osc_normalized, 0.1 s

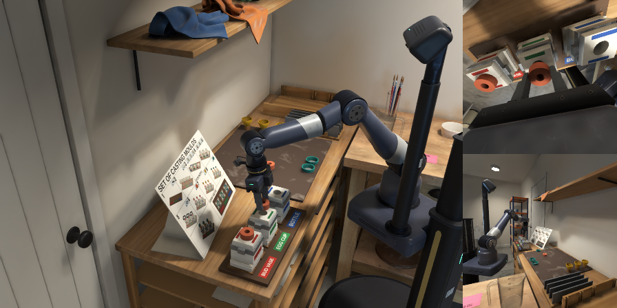R 205 552 157, -14 -10 -99, 50 -87 1, 41. Base. Camera -743 1324 1050, 72 -49 -50, -57 -82 -1

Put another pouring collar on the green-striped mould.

[-0.008, 0.000, -0.025, 0.000, 0.000, 0.000, 0.43, 0.000, 0.000, 0.000]
